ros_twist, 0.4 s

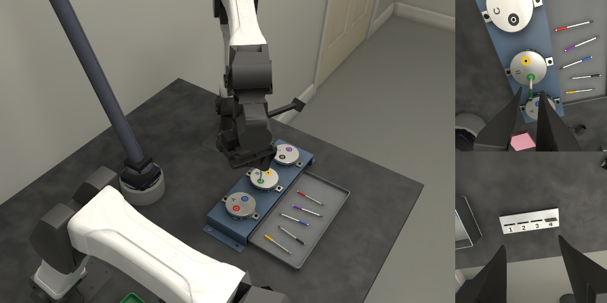R 399 -294 118, -4 2 -100, 0 100 2, 75. L 244 125 115, -1 0 -100, 86 -50 -1, 26. Camera 529 -473 780, -38 61 -69, 85 53 0

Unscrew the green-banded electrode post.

right_twist: {linear: {x: 0.000, y: 0.000, z: 0.000}, angular: {x: 0.00, y: 0.00, z: 0.00}}
right_gripper: {position: 0.075}
left_twist: {linear: {x: -0.004, y: -0.002, z: 0.001}, angular: {x: -0.01, y: -0.01, z: -1.83}}
left_gripper: {position: 0.018}
